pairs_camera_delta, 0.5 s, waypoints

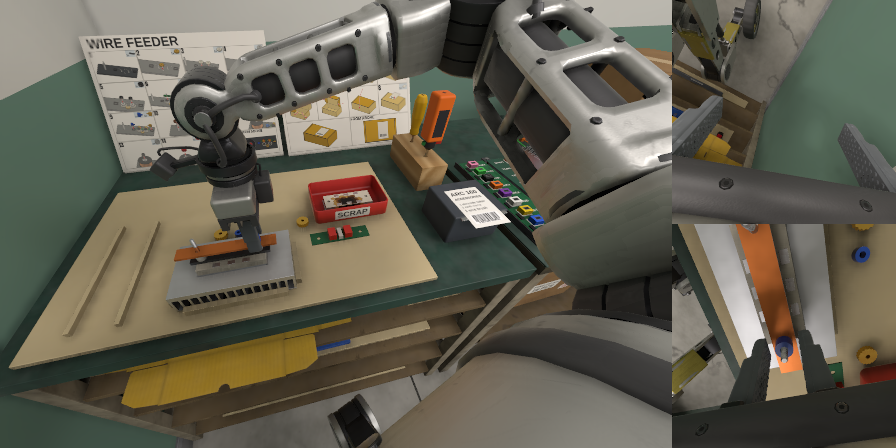R -135 21 413, 0 71 70, -23 -68 69, 28. L -313 320 -90, 0 71 70, -86 36 -36, 110. Base. Head -30 45. Camera 409, 0 -71 -70

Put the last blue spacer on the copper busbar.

R: position x=-1 y=-19 z=-18 rotation rx=+0.1 ry=+0.0 rz=+0.0 | L: position x=+0 y=+0 z=+0
